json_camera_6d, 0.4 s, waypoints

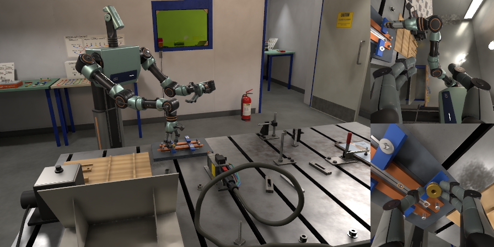R -70 122 1549, 3 94 34, -54 30 -79, 30, tips 0 -24 145, 12 23 146, -12 24 147. L 15 -184 1717, -66 32 -68, -11 -94 -32, 64, tips 0 41 146, 12 -40 147, -12 -40 147. Base. Camera 707, -4 -94 -34
{"right": {"position": [-0.070, 0.122, 1.549], "rotation": [0.842, 0.160, -0.514, -0.538, 0.303, -0.787], "gripper": 0.030, "thumb": [0.000, -0.024, 0.145], "index": [0.012, 0.023, 0.146], "middle": [-0.012, 0.024, 0.147]}, "left": {"position": [0.015, -0.184, 1.717], "rotation": [0.744, 0.134, -0.654, -0.115, -0.939, -0.323], "gripper": 0.064, "thumb": [0.000, 0.041, 0.146], "index": [0.012, -0.040, 0.147], "middle": [-0.012, -0.040, 0.147]}, "base": [0.000, 0.000, 0.000]}

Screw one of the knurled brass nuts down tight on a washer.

{"right": {"position": [-0.070, 0.122, 1.548], "rotation": [0.837, 0.158, -0.523, -0.545, 0.306, -0.780], "gripper": 0.009, "thumb": [0.000, -0.017, 0.145], "index": [0.012, 0.020, 0.146], "middle": [-0.012, 0.017, 0.147]}, "left": {"position": [0.015, -0.185, 1.717], "rotation": [0.745, 0.136, -0.653, -0.113, -0.939, -0.324], "gripper": 0.064, "thumb": [0.000, 0.041, 0.145], "index": [0.012, -0.040, 0.147], "middle": [-0.012, -0.040, 0.147]}, "base": [0.000, 0.000, 0.000]}
